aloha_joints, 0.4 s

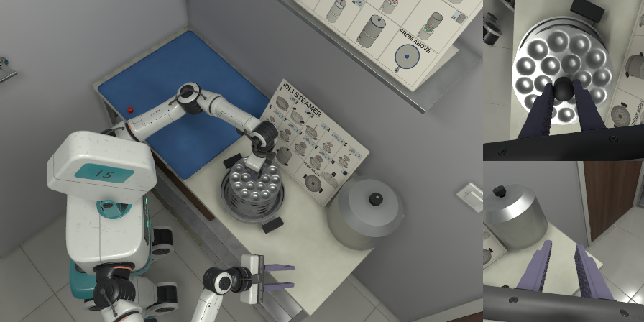R joints 112 67 -88 126 -119 71 85, 554 -256 1099, 84 5 -54, -16 -93 -34, 38. L joints 112 19 -88 68 -74 106 -167, 523 115 1055, 0 0 -100, 61 79 0, 31. Torso joints 289. Base. Camera 290 -518 2394, 12 45 -88, 99 -15 6
[1.947, 0.339, -1.529, 1.185, -1.299, 1.853, -2.910, 0.24, 1.957, 1.161, -1.544, 2.195, -2.073, 1.242, 1.481, 0.29, 0.289, 0.000, 0.000, 0.000]

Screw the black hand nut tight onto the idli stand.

[1.948, 0.339, -1.530, 1.186, -1.298, 1.853, -2.903, 0.33, 1.957, 1.161, -1.544, 2.195, -2.073, 1.242, 1.480, 0.29, 0.289, 0.000, 0.000, 0.000]
